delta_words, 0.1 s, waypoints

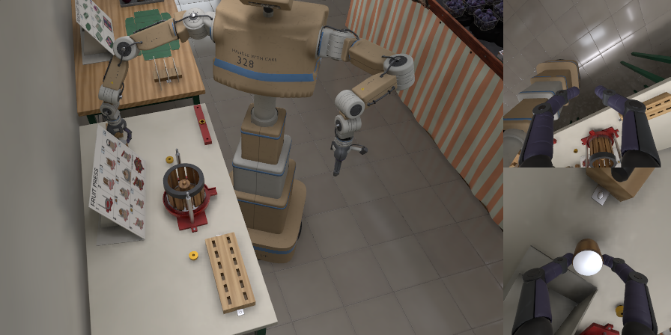R -581 1480 1363, 0 100 0, 69 0 72, 39, tips 0 -27 145, 0 28 146. L 325 1225 1013, 0 100 0, -23 0 -97, 24, tips 0 20 146, 0 -20 147. Base. Camera 1537, 1 77 64, 100 -1 0

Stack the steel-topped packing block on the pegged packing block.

R up 53 ccw 1 close 14t500522492i500467487 L right 1 tipaway 0 open 1t500500500i500498500 B499500500
